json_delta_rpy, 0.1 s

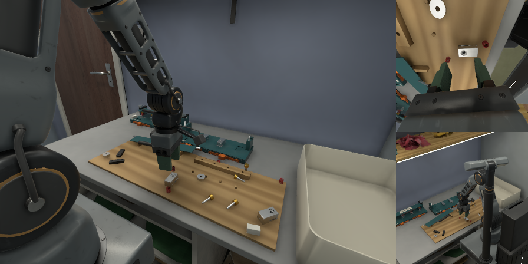R 377 -4 77, 0 0 -100, -98 -21 0, 49. Base. Camera 11 -287 377, 81 42 -41, 46 -89 1

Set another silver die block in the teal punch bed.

{"arm": {"position": {"x": -2.1, "y": -0.5, "z": -1.2}, "rotation": {"roll": 0.1, "pitch": 0.1, "yaw": -1.3}}}
